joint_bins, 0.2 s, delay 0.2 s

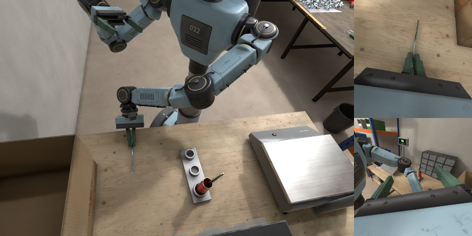R joints 29 34 6 131 -69 73 -38, 339 -142 387, 14 99 -7, 94 -11 31, 110. L joints 75 -8 -108 63 -136 93 123, 534 4 16, 53 47 -71, 66 -75 0, 7. Torso joints 363. Camera 764 338 759, -50 -28 -82, -57 82 7

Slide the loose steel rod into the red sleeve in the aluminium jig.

128 128 128 128 128 128 128 255 136 133 130 139 135 133 112 0 128
